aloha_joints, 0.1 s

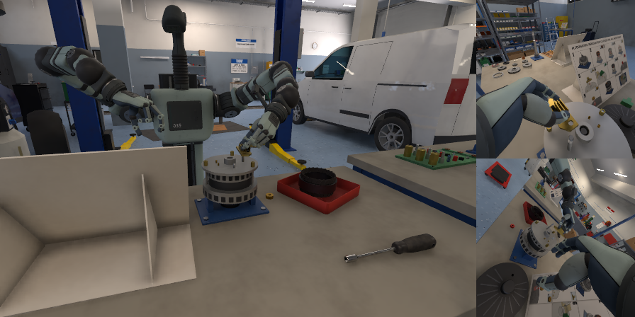R joints 150 48 43 107 21 -36 -72, 486 -136 241, 10 20 -98, 40 89 22, 53, tips 13 7 104, 20 72 105, 6 72 106, -8 34 55. L joints 130 35 40 83 2 -32 -8, 607 100 212, -18 -69 -70, -97 25 0, 14, tips 12 -21 104, 12 -59 105, 5 -37 55, -8 -34 49. Torso joints 621. Base. Camera 1185 -105 384, -90 29 -33, 31 95 1
[2.261, 0.614, 0.700, 1.446, 0.027, -0.551, -0.144, 0.17, 0.012, -0.021, 0.104, 0.012, -0.059, 0.105, 0.005, -0.037, 0.055, -0.008, -0.034, 0.049, 2.615, 0.841, 0.750, 1.862, 0.366, -0.629, -1.263, 0.66, 0.013, 0.007, 0.104, 0.020, 0.072, 0.105, 0.006, 0.072, 0.106, -0.008, 0.034, 0.055, 0.621, 0.000, 0.000, 0.000]

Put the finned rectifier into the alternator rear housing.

[2.265, 0.594, 0.716, 1.371, 0.013, -0.670, -0.151, 0.01, 0.014, -0.037, 0.100, 0.015, -0.043, 0.101, 0.005, -0.037, 0.053, -0.008, -0.035, 0.047, 2.614, 0.840, 0.750, 1.861, 0.365, -0.629, -1.263, 0.66, 0.013, 0.007, 0.104, 0.020, 0.073, 0.105, 0.005, 0.072, 0.105, -0.009, 0.034, 0.055, 0.621, 0.000, 0.000, 0.000]
